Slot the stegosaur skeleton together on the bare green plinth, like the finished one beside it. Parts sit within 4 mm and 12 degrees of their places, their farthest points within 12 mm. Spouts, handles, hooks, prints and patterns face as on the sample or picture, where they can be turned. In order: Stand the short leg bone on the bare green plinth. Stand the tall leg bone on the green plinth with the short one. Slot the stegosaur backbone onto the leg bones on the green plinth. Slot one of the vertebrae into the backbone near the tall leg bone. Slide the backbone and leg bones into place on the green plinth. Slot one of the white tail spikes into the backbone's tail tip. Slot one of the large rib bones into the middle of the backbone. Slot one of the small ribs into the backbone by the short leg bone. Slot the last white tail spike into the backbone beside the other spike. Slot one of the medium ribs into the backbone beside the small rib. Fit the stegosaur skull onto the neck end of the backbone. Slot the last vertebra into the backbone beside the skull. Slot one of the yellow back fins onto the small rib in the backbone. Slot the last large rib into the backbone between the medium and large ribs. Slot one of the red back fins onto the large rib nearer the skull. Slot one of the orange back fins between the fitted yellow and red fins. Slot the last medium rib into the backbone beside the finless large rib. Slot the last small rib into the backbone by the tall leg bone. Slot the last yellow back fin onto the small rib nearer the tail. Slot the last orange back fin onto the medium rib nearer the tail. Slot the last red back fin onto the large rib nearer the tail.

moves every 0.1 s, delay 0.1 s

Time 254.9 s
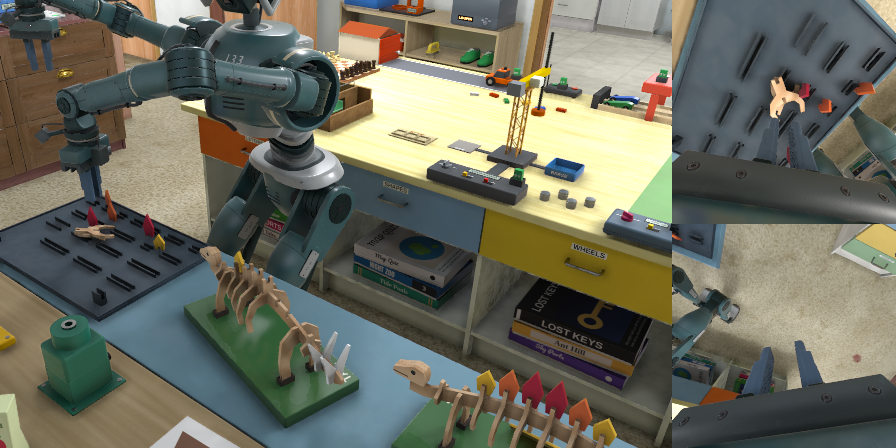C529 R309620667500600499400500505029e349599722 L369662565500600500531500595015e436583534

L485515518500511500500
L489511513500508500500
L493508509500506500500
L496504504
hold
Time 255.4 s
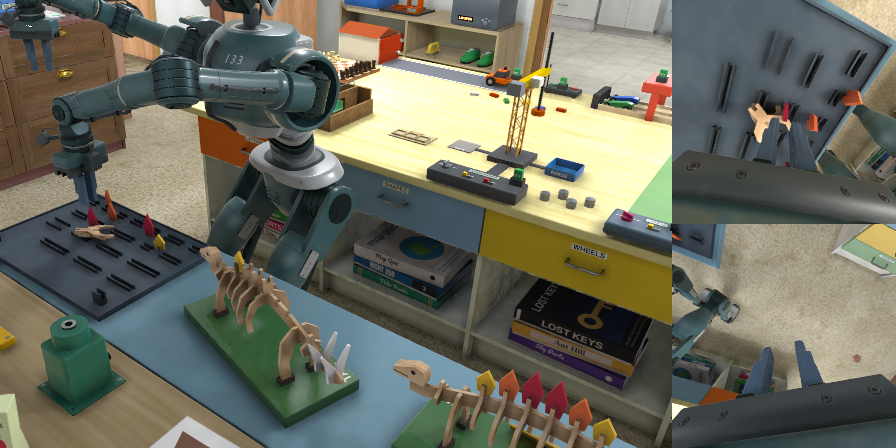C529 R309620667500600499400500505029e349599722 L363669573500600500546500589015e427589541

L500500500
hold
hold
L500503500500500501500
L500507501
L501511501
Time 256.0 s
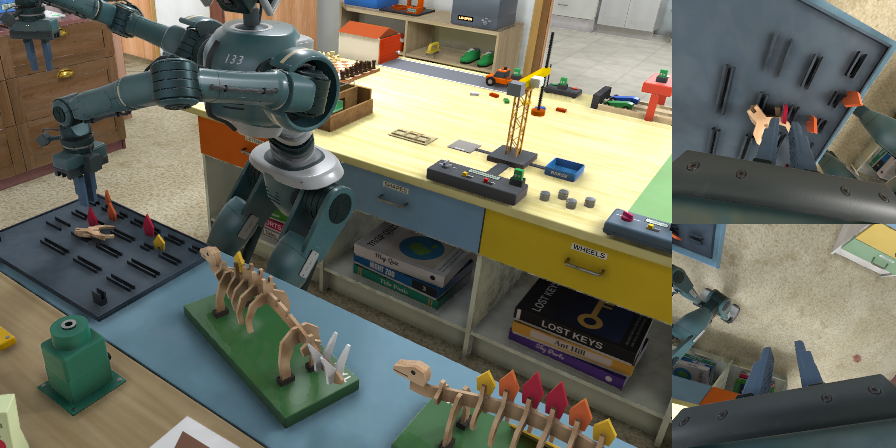C529 R309620667500600499400500505029e349599722 L363669573499600500546500589015e427590541

L501514500
L500515500
L500514500
L500510501
L500506500
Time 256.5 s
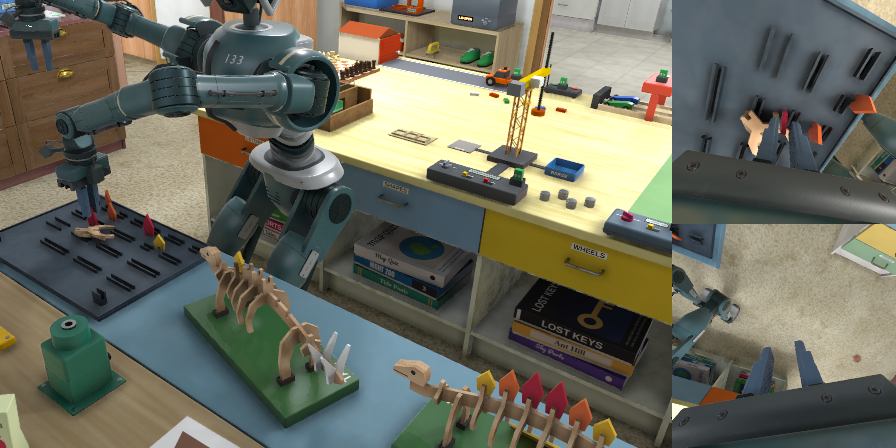C529 R308620667500600499400500505029e349599722 L363677573499600500546500589015e426593541

L500503500
hold
hold
L500500500501501500485
hold
L500501500500500500500
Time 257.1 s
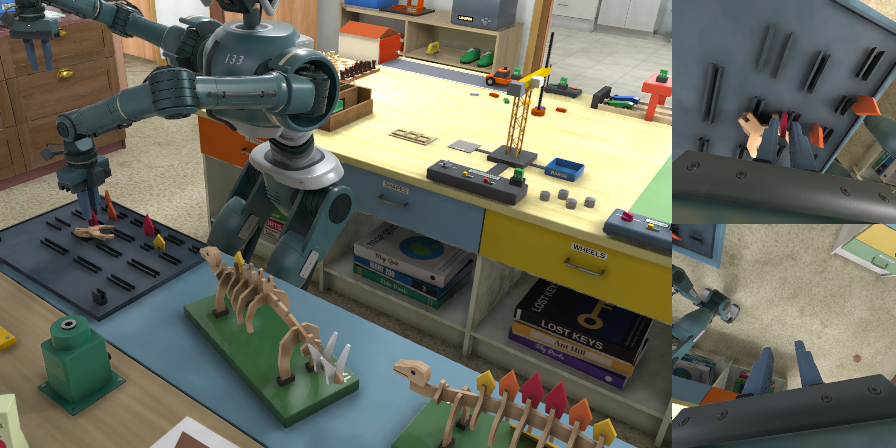C529 R309620667500600499400500505029e349599722 L363678573499600500547500588011e426595541

L500501500
hold
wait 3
L500493500
L500484500
L502471498
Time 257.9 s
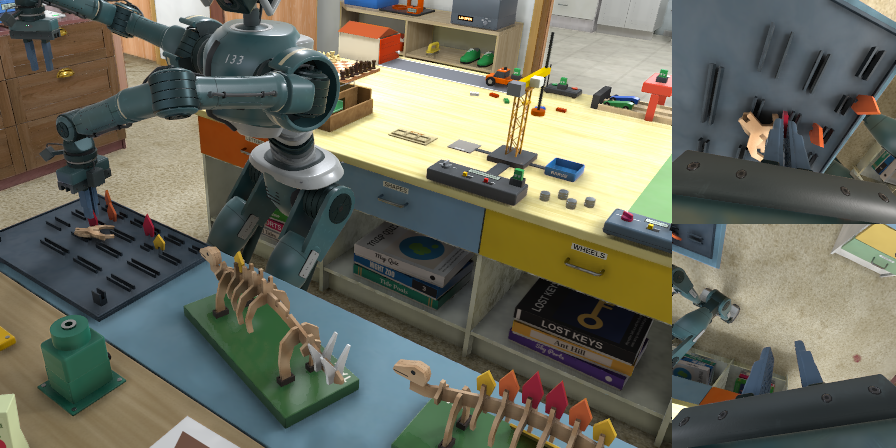C529 R309620667500600499400500505029e349599722 L363678573499600500547500588004e426594541

L506463494
L516461485500502500500
L527465476500504500500e531475479
L536474468500504500500e539479474
L539482465500504499500e544485473
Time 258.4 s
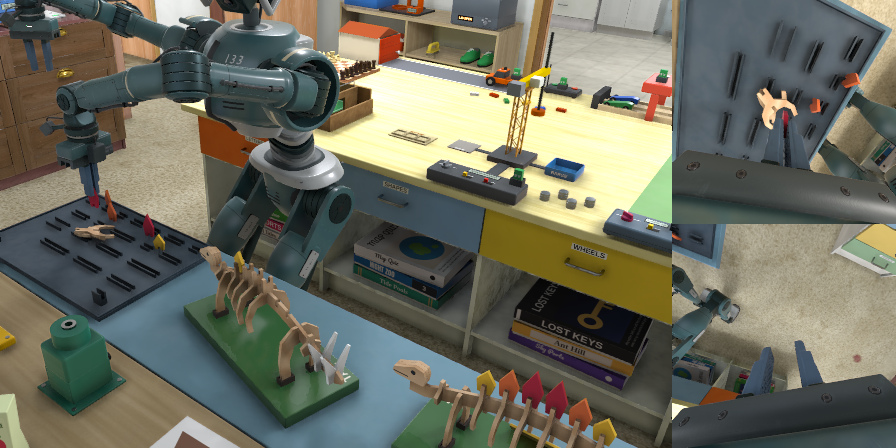C529 R308620667500600499400500505029e349599722 L368661569499600500549500587004e435583535

L540486464500505499500e545491475
L540487464500505499500e547493477
L541487463500505500500e548496480
L541488463500505500500e549498483
L541488463500505499500
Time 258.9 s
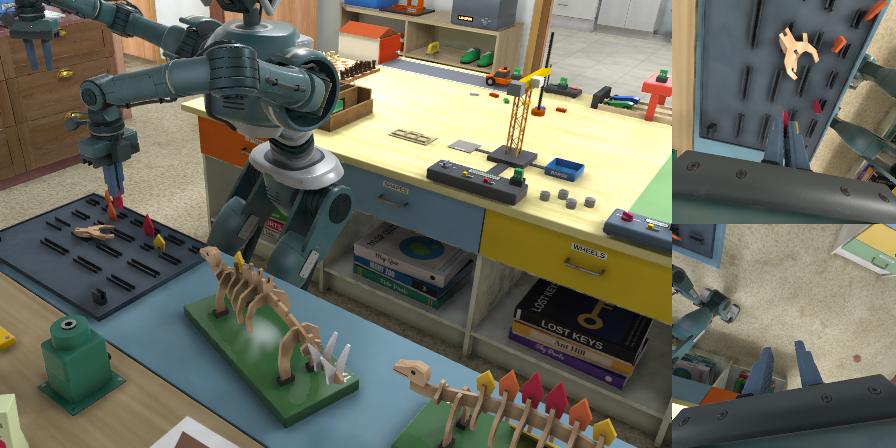C529 R308620667500600499400500505029e349599722 L388652550499600500556500583004e459578522

L541487464500505499500
L541487464500505499500
L540488464499504500500
L540488463499504500500e546506499
L540487463500505499500e544508501
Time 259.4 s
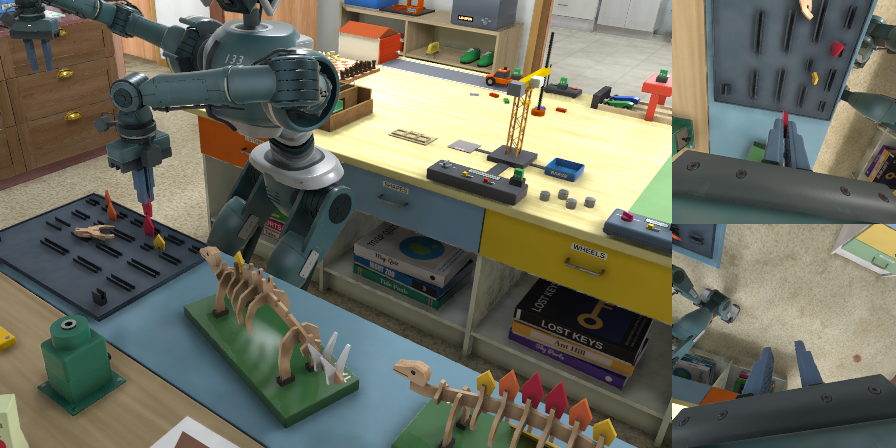C529 R309620667500600499400500505029e349599722 L411645528499600500564501577004e486581516

L540487464500505499500e541509503
L540487464499505499500e540510505
L541488463499505500500
L541488463500504500500
L541488463500504499500
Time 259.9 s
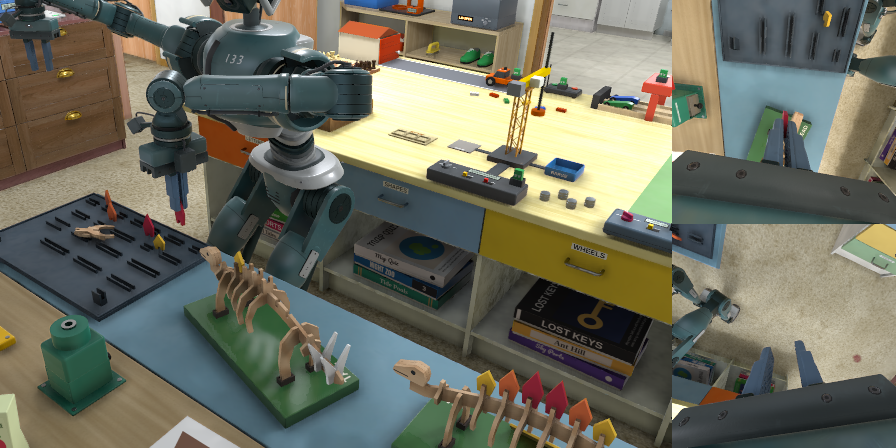C529 R308620667500600499400500505029e349599722 L432638509499600500570501571004e508586517

L540488463500505499500
L540489463499505499500
L541491463499505499500
L540495463500505499500
L538500465500505500500e511505505
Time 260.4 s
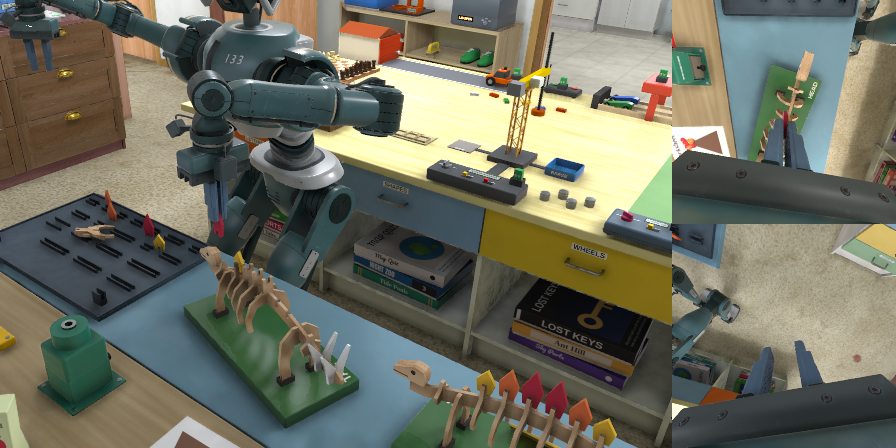C529 R309620667500600499400500505029e349599722 L453632489499600500576501565004e521593520

L532506471499504500500
L525511478499503500500
L515515486
L507514493
L502509498
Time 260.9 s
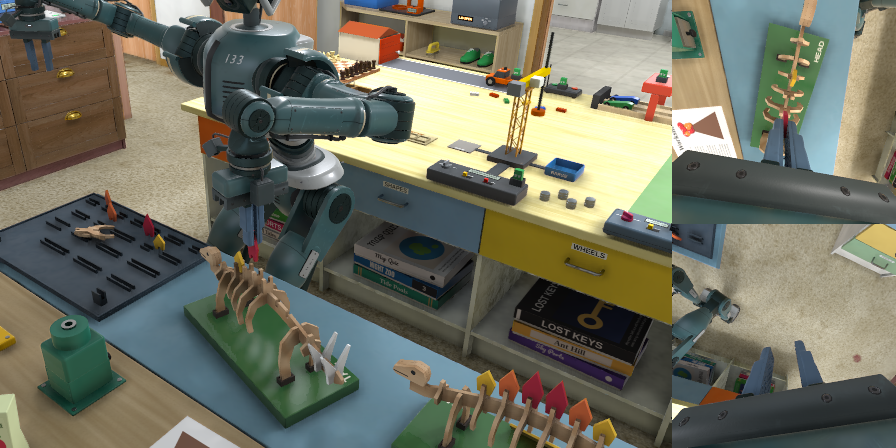C529 R309620667500600499400500505029e349599722 L468635475499600500580501560004e525597522

hold
hold
hold
L500501501
L501504501
L502507501
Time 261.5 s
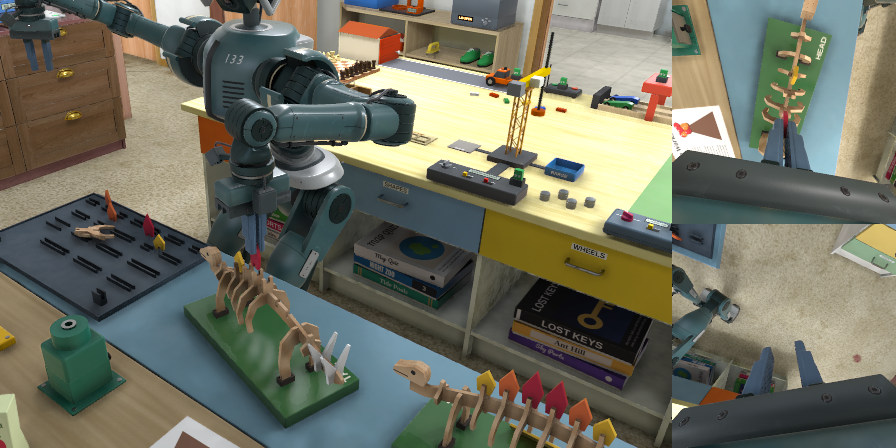C529 R308620667500600499400500505029e349599722 L469638475499600500580501560004e526598523

L501508500500501499500
L500508500
L500508500500500500500
L500509500
L500510500
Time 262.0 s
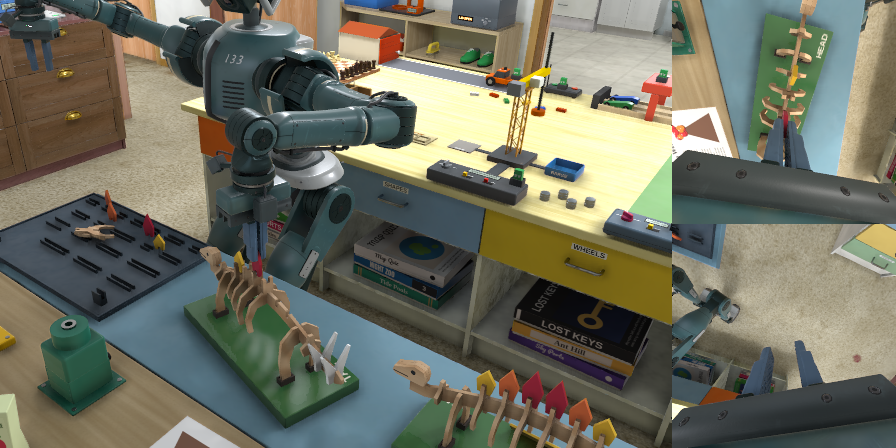C529 R308620667500600499400500505029e349599722 L469642475500600500580500560004e526599523

L500509500
L500507500
L501505500
hold
hold
hold
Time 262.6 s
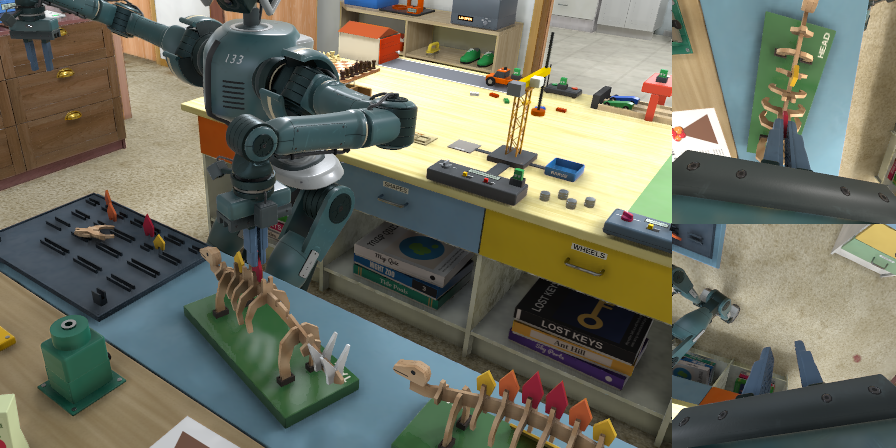C529 R309621667500600499400500505029e349599722 L469644475499600499580501560004e527600523

L500503499
L500501499501500500511
hold
L501501500
hold
hold
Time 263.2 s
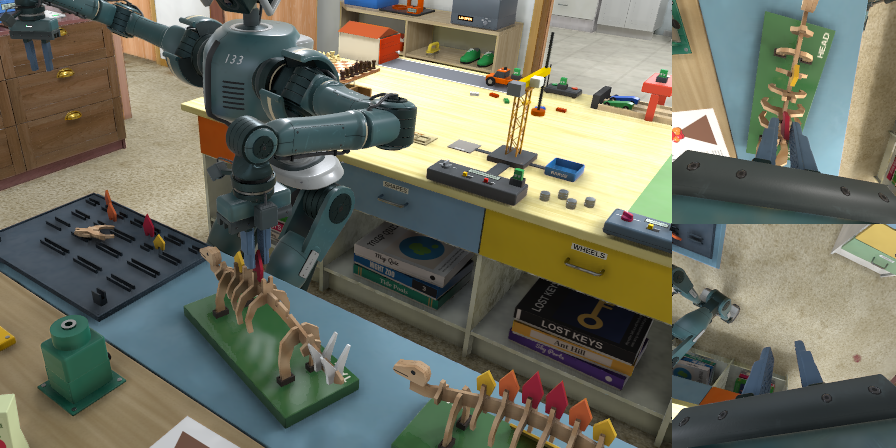C529 R309620667500600499400500505029e349599722 L469645474500600500580500560015e527600523

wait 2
L500499500
L500497500
L500491500
L498485501
L493480506500499500500
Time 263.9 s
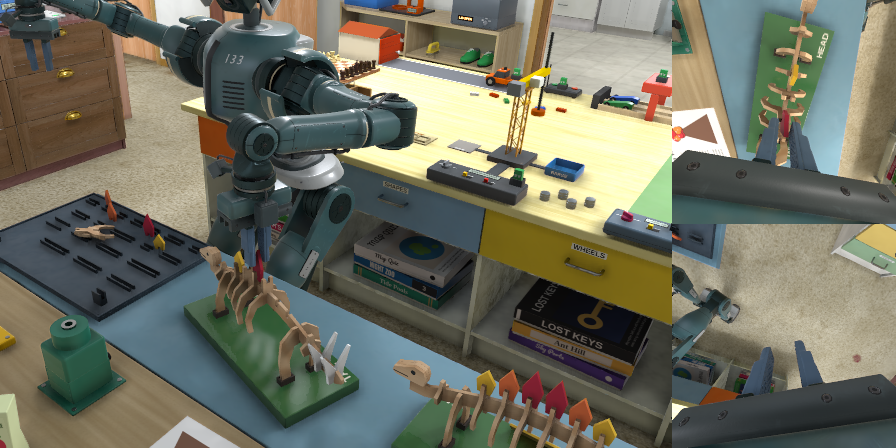C529 R309620667500600499400500505029e349599722 L469643474500600500580500560015e527600523

L487479514
L476488525500498500500
L467500535500497500500
L463508539500496500500e493493497
L463510539500496500500e488490495
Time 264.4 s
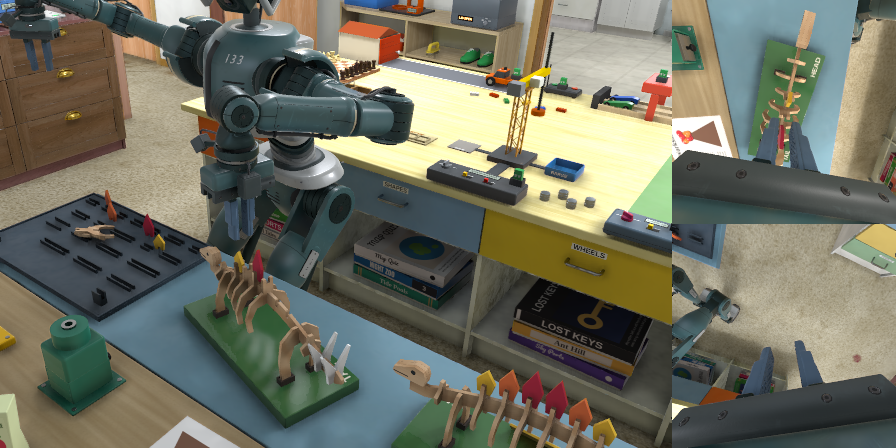C529 R309620667500600499400500505029e349599722 L460636484500600500578500562015e524597522

L464511539500496500500e485489494
L464513539501497500500e482489493
L464514539501497501500e480488493
L464514538500497501500
L464513538500496501500
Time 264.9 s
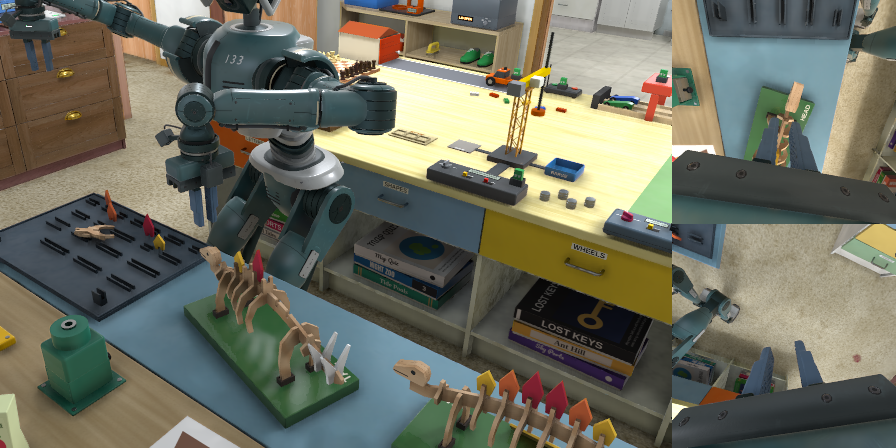C529 R309620667500600499400500505029e349599722 L441642505500600500574500567015e516591519

L463513539501496500500
L463513539501496500500
L464514538500497501500e459487495
L464513538500497501500e457487497
L464513538500497500500e453489499
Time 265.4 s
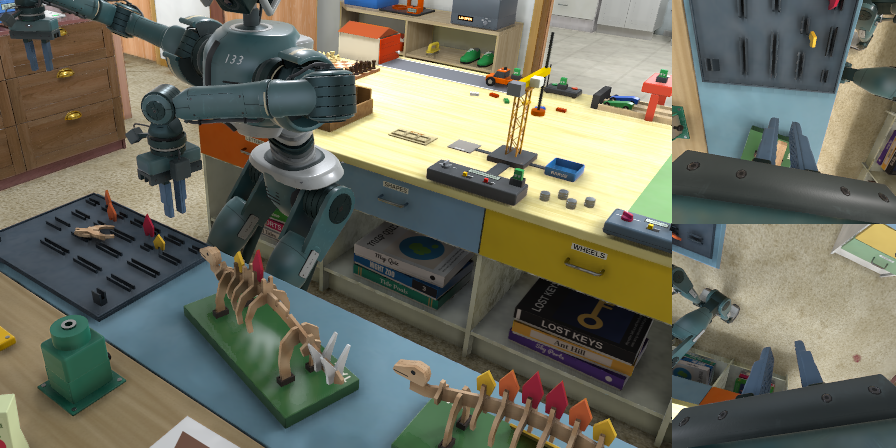C529 R308620667500600499400500505029e349599722 L424649524500600500570500571015e497584515

L463513538501496500500e451492502
L464514538501496501500e450495505
L464514538500496501500e450497508
L464513538500497501500e449499511
L464513538500497500500
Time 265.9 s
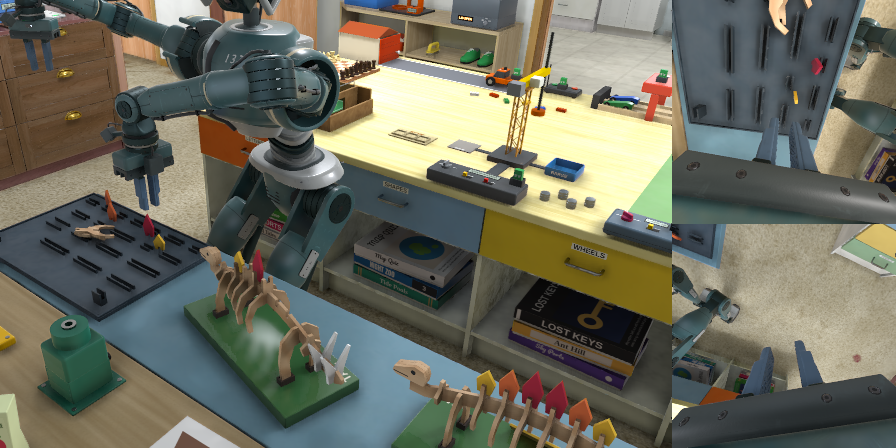C529 R308620667500600499400500505029e349599722 L406656544500600500565500576015e470580517

L464513538500497500500
L464514538500496501500
L464514538500496501500
L465514536501497501500
L467514534501497500500e462510526
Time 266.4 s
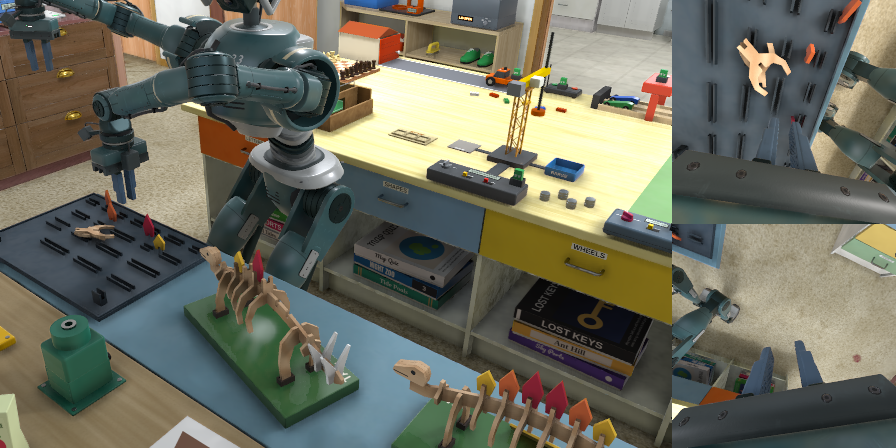C529 R309620667500600499400500505029e349599722 L385664567500600500560500580015e444583527

L472513529500497500500e467508526
L477511524
L484508517500499501500
L490507511500499501500
L495504505
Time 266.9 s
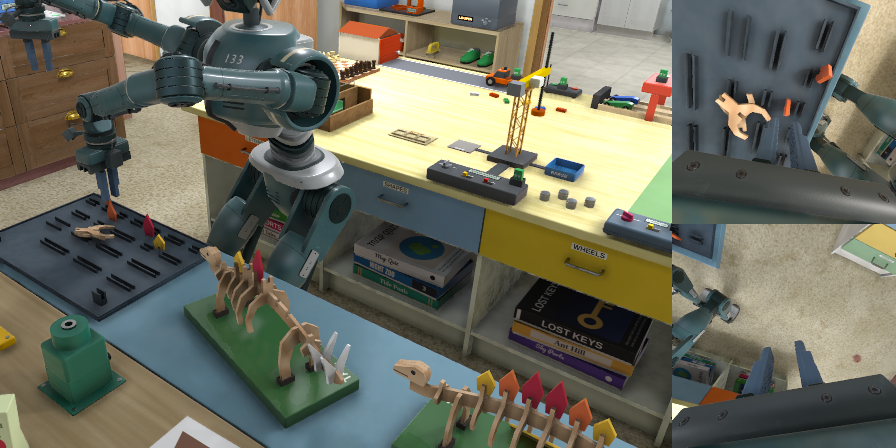C529 R308620667500600499400500505029e349599722 L372670582500600500556500583015e429588539

L498502502
hold
hold
L500503500
L500507500
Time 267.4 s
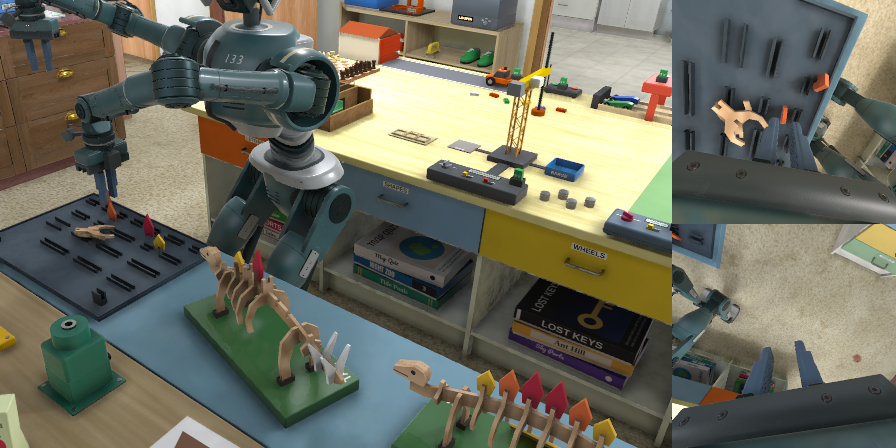C529 R309620667500600499400500505029e349599722 L371671583499600500556500583015e427589541

L501512500
L500514500
L500515500
L500514500
L501510500
